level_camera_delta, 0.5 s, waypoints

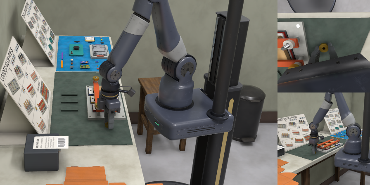R -58 885 1516, 1 100 1, 41 0 -91, 29. Base. Camera 900, 3 44 90, 100 -7 0

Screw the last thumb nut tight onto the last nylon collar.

R500480503500490500488 B500500500
